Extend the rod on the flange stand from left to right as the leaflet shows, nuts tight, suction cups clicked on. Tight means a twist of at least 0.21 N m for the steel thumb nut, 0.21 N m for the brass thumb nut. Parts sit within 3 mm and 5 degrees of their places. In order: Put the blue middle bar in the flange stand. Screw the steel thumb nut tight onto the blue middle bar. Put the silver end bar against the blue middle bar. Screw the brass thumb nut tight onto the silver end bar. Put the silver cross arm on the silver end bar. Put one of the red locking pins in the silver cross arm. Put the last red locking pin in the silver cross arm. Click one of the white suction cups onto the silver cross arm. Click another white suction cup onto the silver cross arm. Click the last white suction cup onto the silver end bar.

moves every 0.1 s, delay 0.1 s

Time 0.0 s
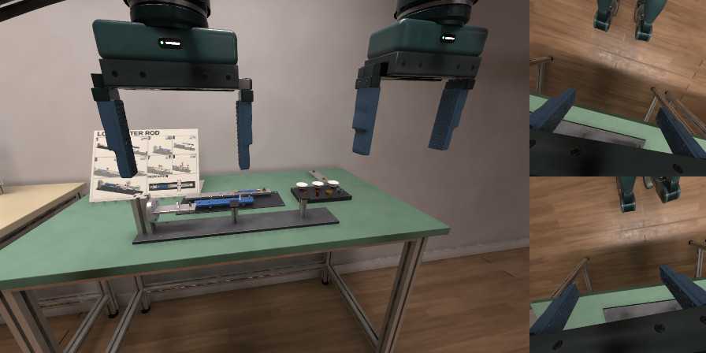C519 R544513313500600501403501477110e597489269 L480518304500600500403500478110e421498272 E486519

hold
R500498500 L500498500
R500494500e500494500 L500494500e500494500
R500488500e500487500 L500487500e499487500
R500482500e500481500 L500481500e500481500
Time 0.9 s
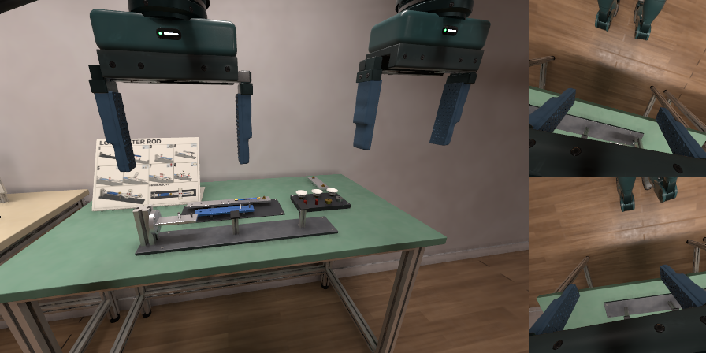C519 R544512313500600501403501477110e596489269 L480516304500600500403500478110e422497271 E486519

R500480500e500480500 L500481500e500480500
R500480500e500480500 L500479500e500480500
R500481500e500480500 L500480500e500480500
R500480500e500480500 L501481500e500480500
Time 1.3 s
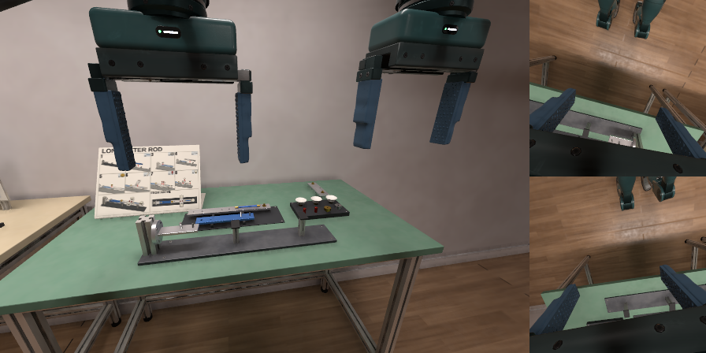C519 R544512313500600501403501477110e596490269 L480517304500600500403499478110e422498271 E486519

R500480500e500480500 L500480500e500480500
R500480500e500480500 L500480500e500480500
R500481500e500480500 L500481500e499480500
R500480500e500480500 L500481500e499480500
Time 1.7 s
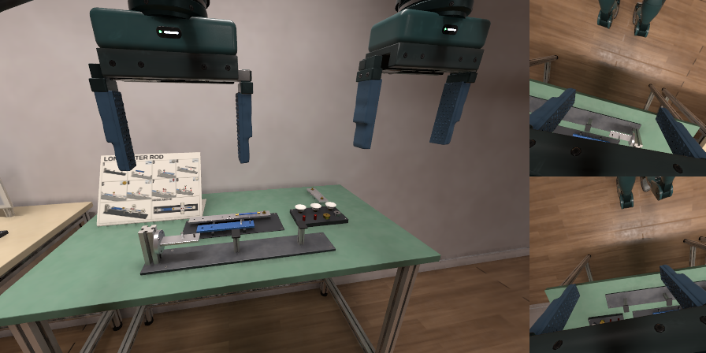C519 R544512313500600501403501477110e596490269 L480517304500600500403500478110e422498271 E486519

R500479500e500480500 L500479500e500480500
R500481500e501480500 L500480500e500480501
R500483500e502480500 L500482500e499480501
R500486500e503481500 L500486500e497482501
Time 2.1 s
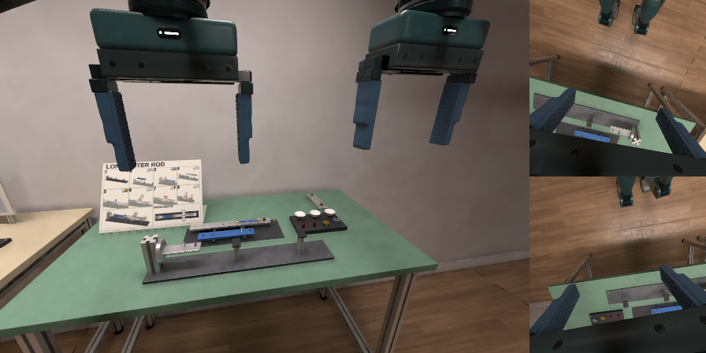C519 R544512313500600501403501477110e596489269 L480517304500600500403499478110e422497272 E486519

R500491500e502488500 L500492500e497488501
L500497500
hold
hold
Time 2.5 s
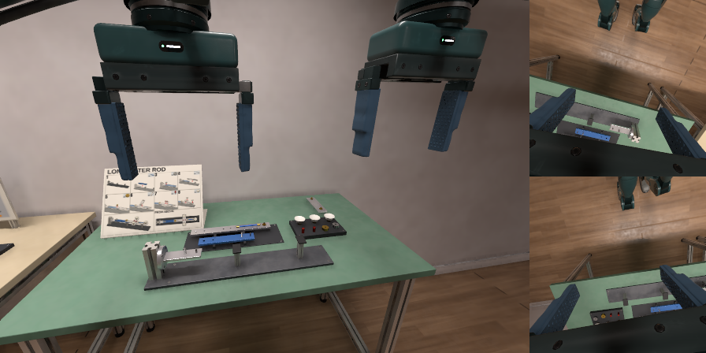C519 R544514313500600501403501478110e597490269 L480519304500600499403500478110e421498272 E486519

hold
hold
E501506
E503527
E507558
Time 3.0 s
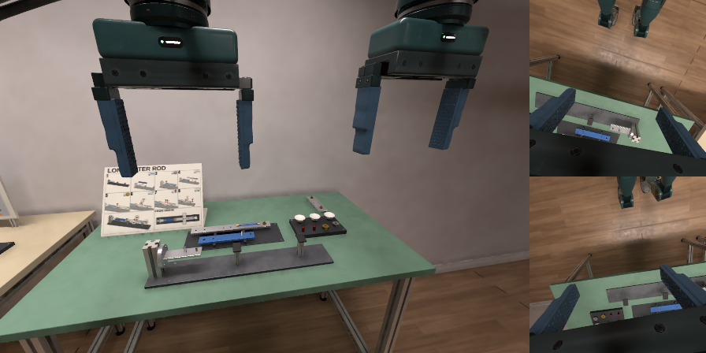C521 R545513313500600501402501478110e597489269 L480518304500600500402500478110e421497272 E486521

E511587
E513601
E512593
E509566
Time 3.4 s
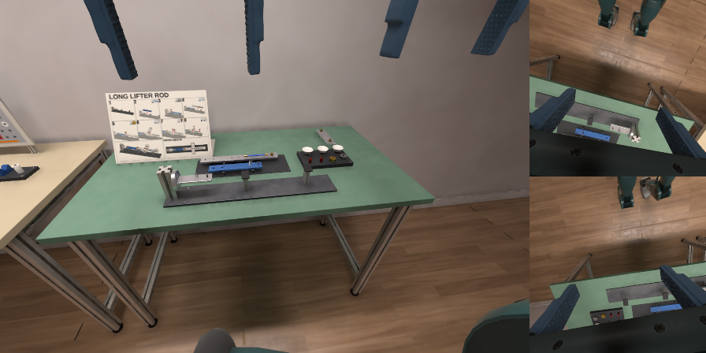C543 R549504313500600501402501483110e599480266 L484509307500600500401500483110e424488278 E489543

hold
hold
hold
hold
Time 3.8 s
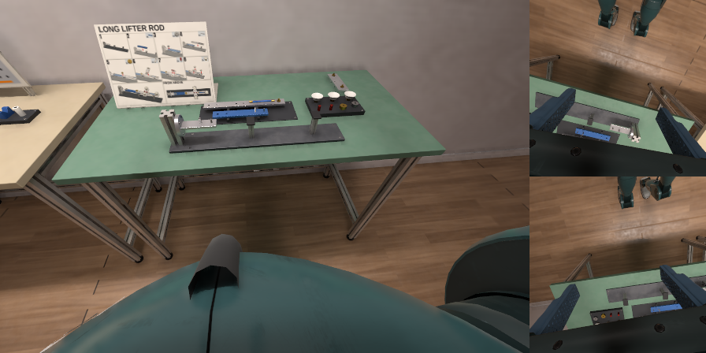C550 R550501314500600501401501484110e600477266 L485506309500600500401500485110e425486281 E490550

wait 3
B503500500
B511499499
B522499497
B533498496
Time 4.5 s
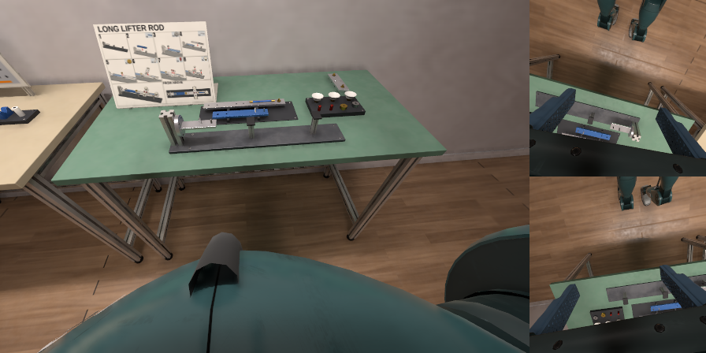C550 R550501314500600501401501484110e600477265 L485506309500600500401500485110e425486280 E490550

B542498495
B550497494
B557496493
B562496493
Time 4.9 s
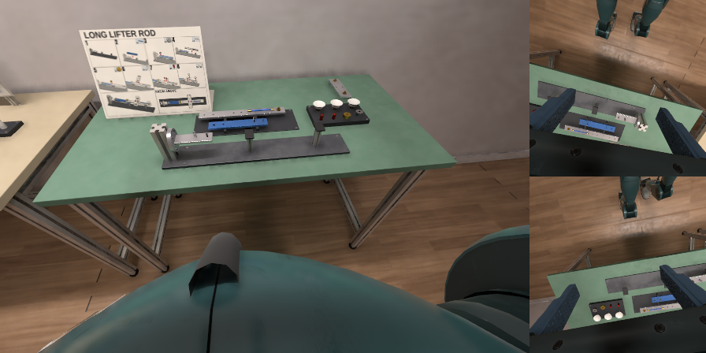C550 R550501314500600501401501484110e600477266 L485506309500600500401500485110e425486282 E490550

B565496493
B567496492
B567496492
B566496492
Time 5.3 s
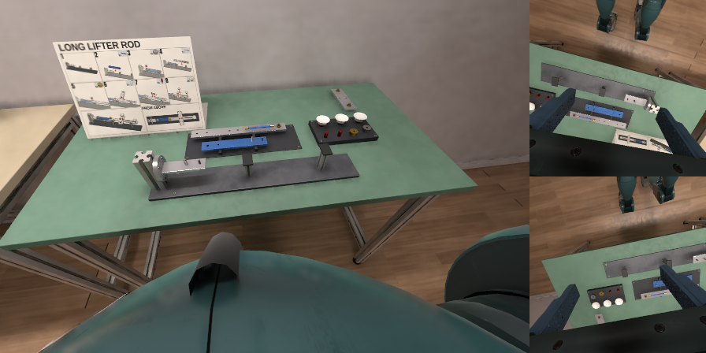C550 R550501314500600501401501484110e600477266 L485506309500600500401500485110e425486281 E490550

B563496493
B558496493
B552497494
B545497495
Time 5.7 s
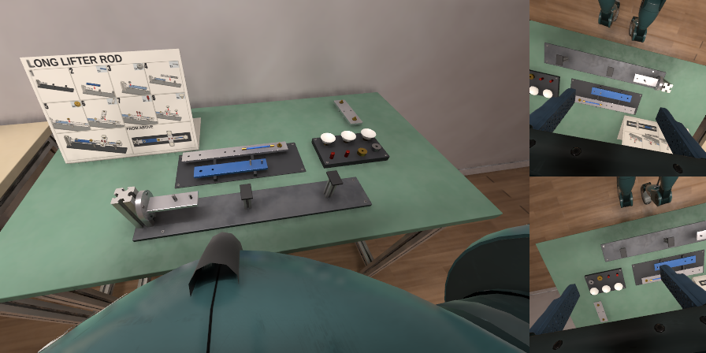C550 R550501314500600501401501484110e600477266 L485506309500600499401499485110e425486281 E490550

B536498496
B526498497
B516499498
hold
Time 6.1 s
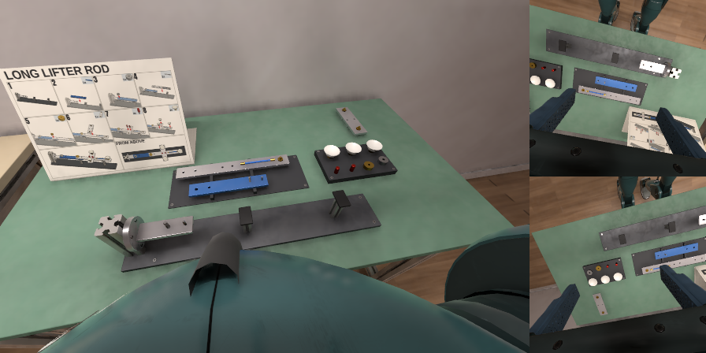C550 R550501314500600500401501484110e600477266 L485506309500600499401499485110e425486281 E490550

hold
hold
hold
hold
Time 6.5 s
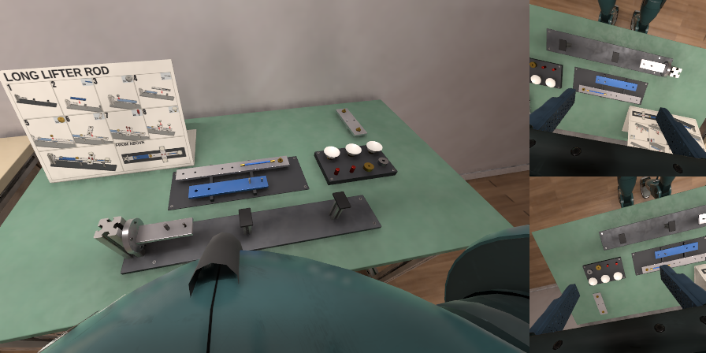C550 R550501314500600501401501484110e600477266 L485506309500600500401500485110e425486281 E490550

hold
hold
hold
hold
R503500501500501500500
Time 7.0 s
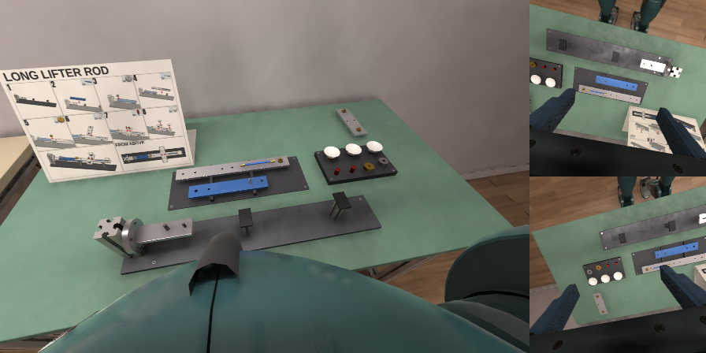C550 R550501314500600501401501484110e600477266 L485506309500600500401500485110e425486281 E490550

R507500501501502500500
R511499502502504501500e505501493
R515499503502506501500e506502490
R520500504502507501500e508503489
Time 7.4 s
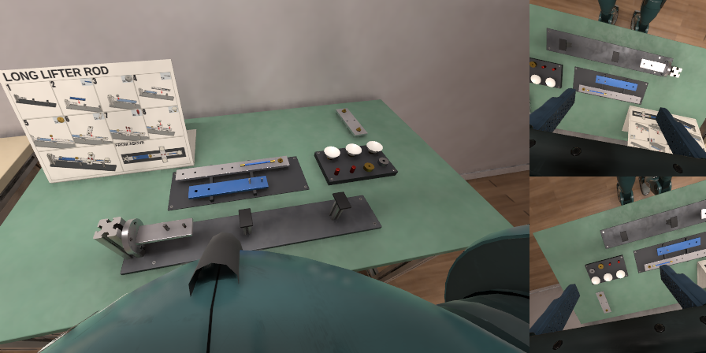C550 R556501315499600503400500491110e602478264 L485506309500600500401500485110e425485281 E490550

R524500504503508501500e511505488
R528501504503509502500e513506486
R532502503503510502500e514508484
R536504503504511502500e515510483
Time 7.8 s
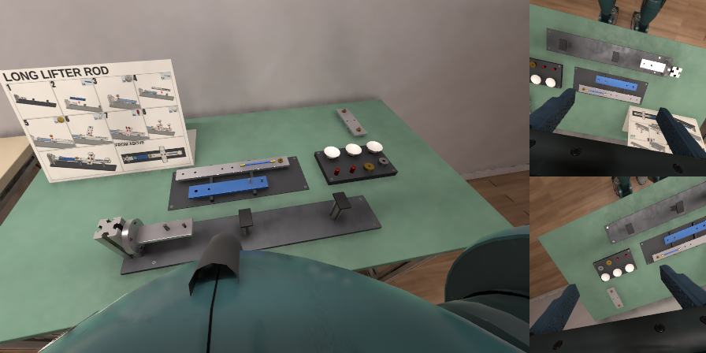C550 R569502316497600508400497506110e607481258 L485506309500600500401500485110e425486281 E490550

R539506503504512503500e517513482
R541509502503513504500e517515481
R543512500502513504500e517517482
R544516499502513504500e518520482
